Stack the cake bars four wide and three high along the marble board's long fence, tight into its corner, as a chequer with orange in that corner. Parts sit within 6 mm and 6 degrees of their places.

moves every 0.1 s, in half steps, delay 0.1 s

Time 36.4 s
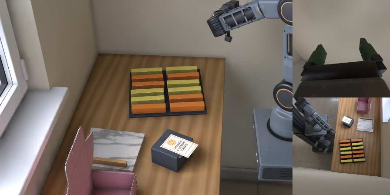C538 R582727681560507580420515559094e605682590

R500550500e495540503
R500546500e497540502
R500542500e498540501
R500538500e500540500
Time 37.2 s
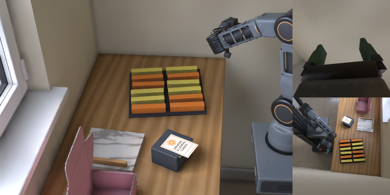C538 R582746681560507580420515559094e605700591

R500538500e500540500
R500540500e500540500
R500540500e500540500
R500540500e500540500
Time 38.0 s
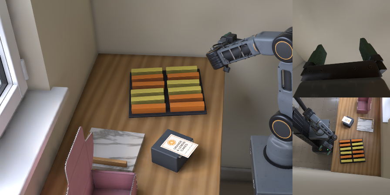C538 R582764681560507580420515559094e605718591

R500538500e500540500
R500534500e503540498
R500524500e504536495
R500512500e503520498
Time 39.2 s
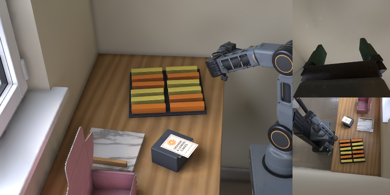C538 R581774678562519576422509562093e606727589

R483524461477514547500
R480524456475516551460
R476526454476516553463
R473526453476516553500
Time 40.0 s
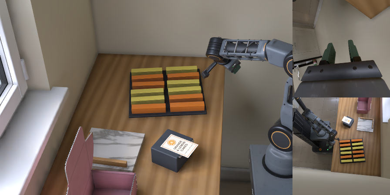C538 R569784658535582544444481581038e614727582

R462520458476518553500
R460520459475518551500
R460520462475518551500
R456522464473520550500
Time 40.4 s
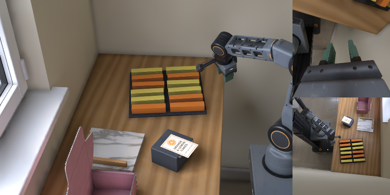C538 R560788650504597525464478591038e618727578

R453522467473520550500
R450522469473520550500
R450522469472520548500
R448526473474520547500
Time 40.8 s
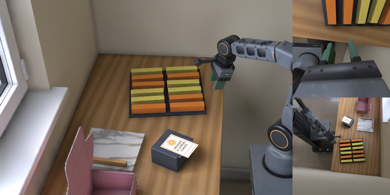C538 R549793642470595508486488598038e618727576

R447528478474520544500
R453534484481516532500
R463536492489512520500
R479524497
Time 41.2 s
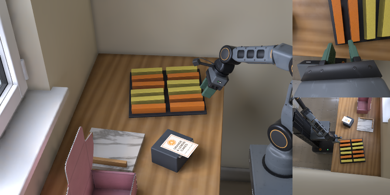C538 R538799639448585500500499600038e616727579

hold
hold
hold
R493524497
R488548496498500501500
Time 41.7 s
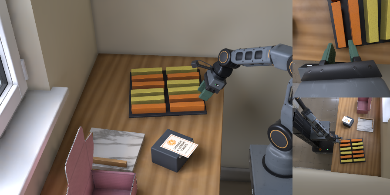C538 R537801639447585501500500600038e615727580

R486554497
R487548499501500502497
R492536498501500502496
R497522499500500500500
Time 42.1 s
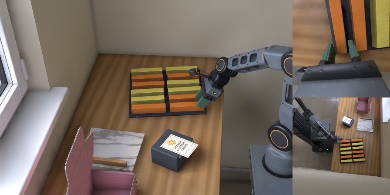C538 R534812638446584500500500600038e610726585

R498510501
R498504501500500500497
R500500500
R502500499500500500497
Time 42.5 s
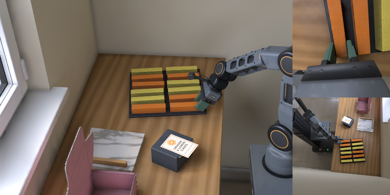C538 R534814639446584500500500600031e610727586

R500500500
R500500500500500500497
hold
hold
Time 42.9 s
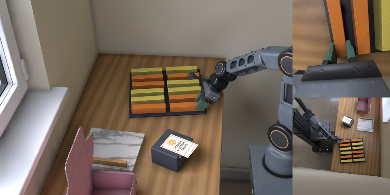C538 R534814638446584500500500600026e610727586

R500500500500500500497
hold
hold
hold
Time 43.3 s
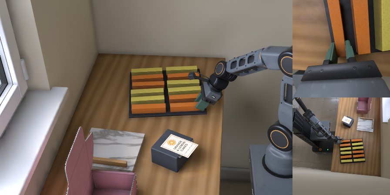C538 R534814638446584500500500600024e610727586

R503492501
R504480499
R507464500
R513454501
R514456500
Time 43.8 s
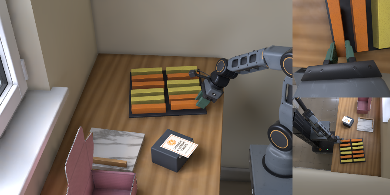C538 R536808638446584500500500600024e613727582

R513466501
R508480502
hold
hold
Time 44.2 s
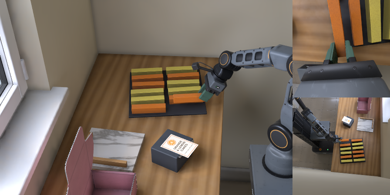C538 R538802638446584500500500600024e616727579

hold
R477490484
R453480467500502500500
R430478454500504500500
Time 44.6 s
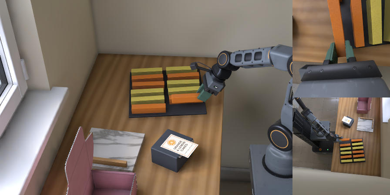C538 R533800635447585501501500600024e616727580

R418478447500506500500
R410480443500506500500
R409482441499506503500
R407482442499506503500
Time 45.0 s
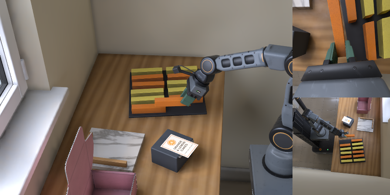C538 R514796623447585503506500600024e611726584

R408482444499508503500
R408482444499508503500
R410484443499508503500
R413486436499508503500
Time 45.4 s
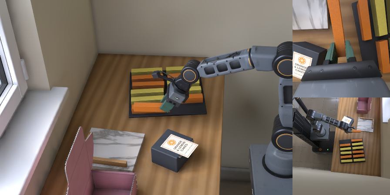C538 R494792610446584506512500599024e600727587

R417488431499508503500
R425494423499508503500
R437502412499508503500
R456510404500508500500
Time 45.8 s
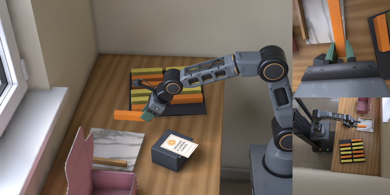C538 R477791593446583510518500598024e587730585

R470518399499506498500
R487524400499506498500
R500530401
R503528423500502500500
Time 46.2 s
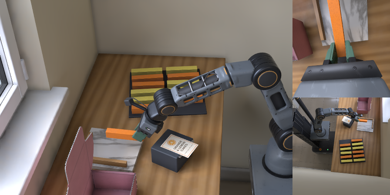C538 R473796571447584512522500598024e581733578

R501526448
R500516476
hold
hold
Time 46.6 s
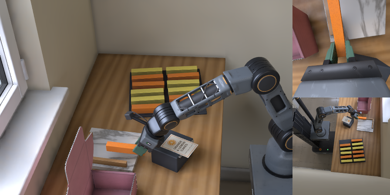C538 R474800564448584512523500597024e579734576

hold
R480500509500502500500
R460500520500506500500
R442506525500506500500
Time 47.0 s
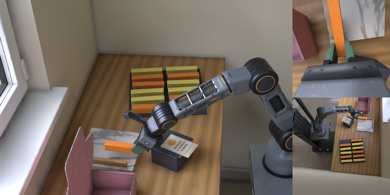C538 R469800566448584513525500597024e575736576

R436510527500506500500
R436518527
R445526523501502502500
R460532513
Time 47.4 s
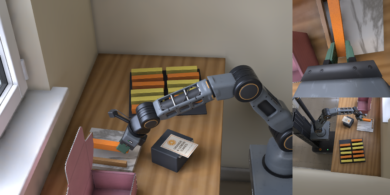C538 R456804572449585515528500596024e563743576

R474536508
R486532505
R492522503
R497514499
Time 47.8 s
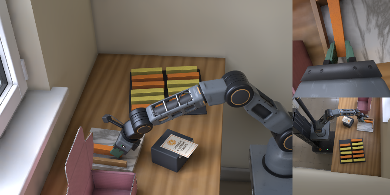C538 R452811573448584515528500596024e559747576

R497508499500500500514
hold
R500500500
hold
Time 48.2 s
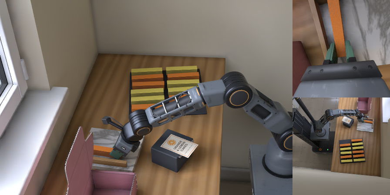C538 R452812573448584515528500596030e559748576

hold
hold
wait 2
R488494503492500503500
R477488509483500504500
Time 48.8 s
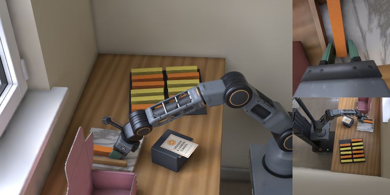C538 R451811573448584514528500596038e558748577

R464486515476500507500
R452488516470500509500
R448490516467500508500
R453494513470500509500
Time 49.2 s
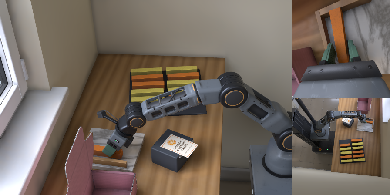C538 R442809576444583498527521594038e553753581

R467496501480498506500
R478498489491496504500
R486500480497496502500
R489500476498496501500
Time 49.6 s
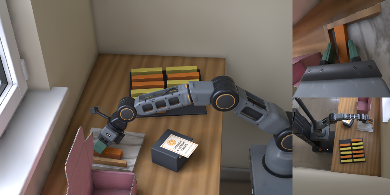C538 R436808575441579487525534591038e549757582

R491500480500496500500
R494500485500496500500
R498500489
R497500492500498500500
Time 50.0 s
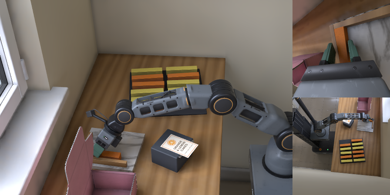C538 R434808571441579485522534591038e548759581

hold
hold
hold
R505480504
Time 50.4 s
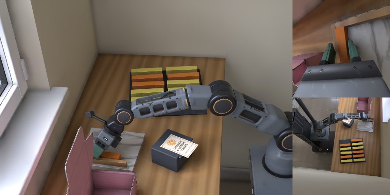C538 R434808571441579484522534592038e548760581

R515460511
R531458535
R544470557501498497500
R556476575503496493500
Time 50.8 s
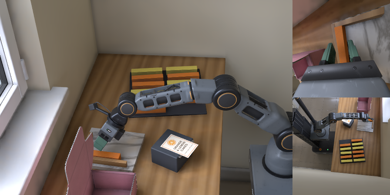C538 R440800578442580484521534592038e554752584

R565480584506494491497
R570482588508494490500
R571486587507492488500
R575492585508492487500
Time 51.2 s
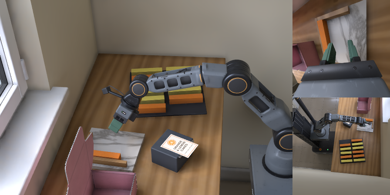C538 R455796596448584485519528594035e564743591

R578498585508492487500
R579506580508490487500
R582514577510490486500
R585520575510492486500
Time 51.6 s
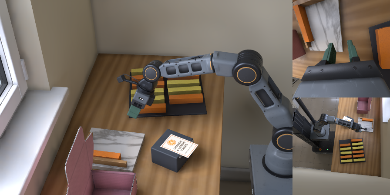C538 R473797614457589487514521597035e574737595

R587520574510492486500
R586516572510490486500
R589512570510490486500
R592508571510490486500
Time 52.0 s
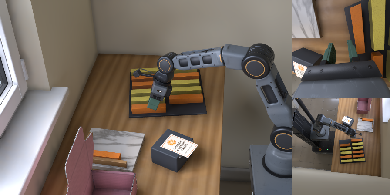C538 R492800630466594491509513599035e583733598

R592506571510492486500
R590506572510492486500
R592506571508492487500
R591506569508492490500
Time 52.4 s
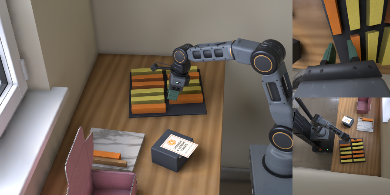C538 R512802645475597495503506600035e591731599

R589504570507492493500
R589506570507494493500
R585508568507496493500
R567508556
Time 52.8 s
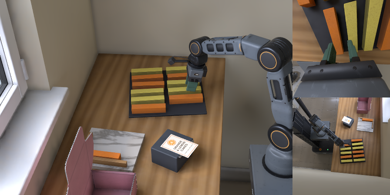C538 R532803659480598499499501600035e597730600

R545510542
R523508523502498499500
hold
hold
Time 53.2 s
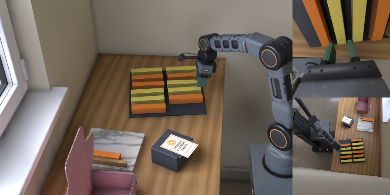C538 R538804665480598499498500600035e598730601

hold
R494514502
R488528501501500497500
R486540500
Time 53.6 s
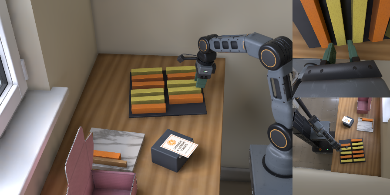C538 R537807665481598500498500600035e596730603

R486542500500500500497
R490534500
R496524498
R499512498
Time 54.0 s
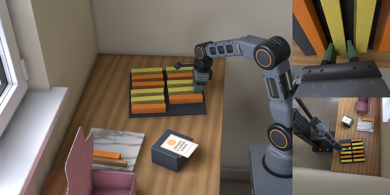C538 R535815665481598499498500600032e593732605

hold
hold
R500500500500500500497
R500500500500500500496
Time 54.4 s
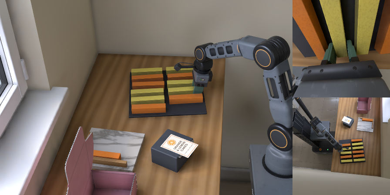C538 R535815665481598500498500600029e593732606

hold
R500500500500500500497
hold
hold
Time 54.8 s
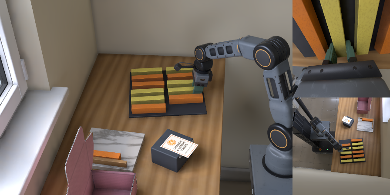C538 R534815665481598500498500600026e593732606

R500500500500500500497
hold
hold
hold
R503490501
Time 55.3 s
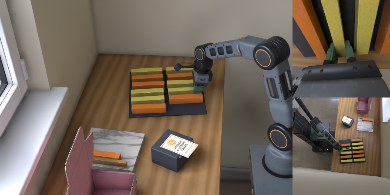C538 R534815665481598500498500600024e593732606

R506480501
R508464502
R513454501
R514456500
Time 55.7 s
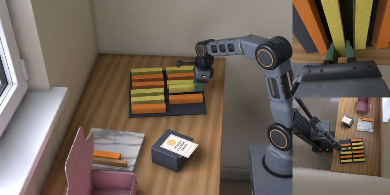C538 R536808665481598500498500600024e596730603

R513464501
R507482500
R503494501
hold
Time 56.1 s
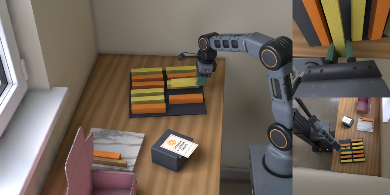C538 R538804665481598500498500600024e598730601

hold
R490484478
R478468454
R464460433501504497500
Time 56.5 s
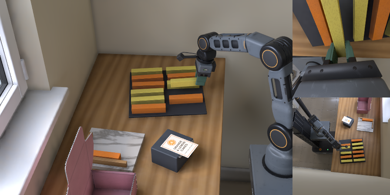C538 R536800660481598500498500600024e599729599

R453462421501506497500
R447464415501506497500
R445468412499506498500
R440476412499506498500
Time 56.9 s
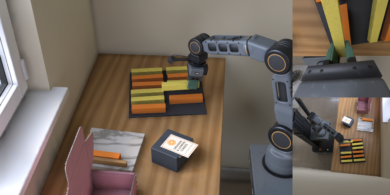C538 R525792642484599501503499600024e600728592

R437484412499508498500
R434492414499508498500
R431502414498508501500
R430508415499508503500
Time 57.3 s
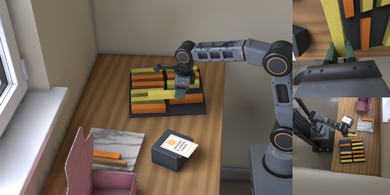C538 R510790623485599502509499600024e595728590

R431508416499508503500
R431506416499508503500
R430504415499508503500
R431506414498508504500
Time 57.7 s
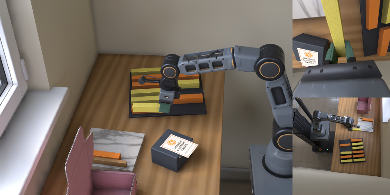C538 R495792604484599503515499599024e586731588

R432512415498508504500
R432520415501506504500
R432528415501506504500
R433532420499506506500
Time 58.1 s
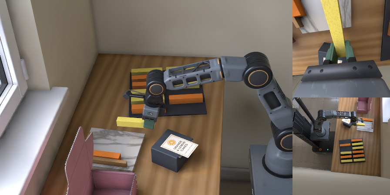C538 R480796585482598504520499598024e573736583

R435536426
R446534445499502503500
R459528468
R478516486
